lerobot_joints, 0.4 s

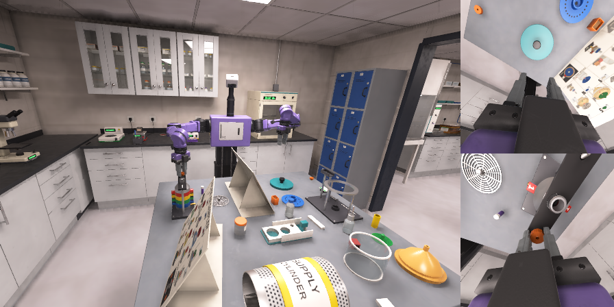R joints 93 44 92 60 -51 -116 12, 626 -362 190, 0 0 -100, 68 -73 0, 27. L joints 116 66 87 108 -22 -136 124, 449 299 312, -1 0 -100, 50 -87 0, 44. Torso joints 821. Base. Camera 1646 -266 646, -93 16 -32, 16 99 4
{"right_j1.pos": 93.1, "right_j2.pos": 44.2, "right_j3.pos": 92.1, "right_j4.pos": 60.5, "right_j5.pos": -51.2, "right_j6.pos": -116.4, "right_j7.pos": 12.4, "right_grip.pos": 29, "left_j1.pos": 115.9, "left_j2.pos": 66.1, "left_j3.pos": 86.8, "left_j4.pos": 107.7, "left_j5.pos": -22.3, "left_j6.pos": -135.5, "left_j7.pos": 124.4, "left_grip.pos": 47, "t1.pos": 821.4, "forward.pos": 0.0, "left.pos": 0.0, "turn_left.pos": 0.0}

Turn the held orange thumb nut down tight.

{"right_j1.pos": 98.0, "right_j2.pos": 43.9, "right_j3.pos": 83.2, "right_j4.pos": 60.7, "right_j5.pos": -48.0, "right_j6.pos": -112.2, "right_j7.pos": 69.9, "right_grip.pos": 23, "left_j1.pos": 115.9, "left_j2.pos": 66.2, "left_j3.pos": 86.8, "left_j4.pos": 107.7, "left_j5.pos": -22.4, "left_j6.pos": -135.5, "left_j7.pos": 124.3, "left_grip.pos": 47, "t1.pos": 821.4, "forward.pos": 0.0, "left.pos": 0.0, "turn_left.pos": 0.0}
